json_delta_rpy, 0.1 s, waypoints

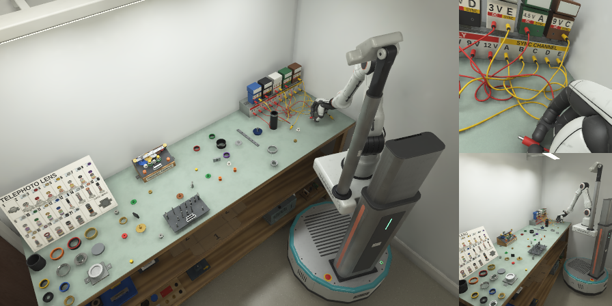R 567 9 838, 5 32 -95, 99 -15 1, 0, tips 25 53 153, 26 79 155, 9 63 90, -14 59 80, -31 59 72. Base. Camera -786 791 2110, 69 -11 -72, -23 -97 -7

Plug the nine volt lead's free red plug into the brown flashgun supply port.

{"arm": {"position": {"x": 23.5, "y": -2.5, "z": 39.4}, "rotation": {"roll": 7.8, "pitch": 1.7, "yaw": -3.4}, "thumb": {"thumb_x": 0.0, "thumb_y": 2.6, "thumb_z": -1.2}, "index": {"index_x": 0.2, "index_y": -2.4, "index_z": -1.0}, "middle": {"middle_x": 0.0, "middle_y": 0.6, "middle_z": -0.5}, "ring": {"ring_x": -0.3, "ring_y": 1.5, "ring_z": -0.6}, "little": {"little_x": 0.6, "little_y": -0.1, "little_z": -0.2}}, "base": {"forward": -0.1, "left": 0.2, "turn_left": 0.0}}
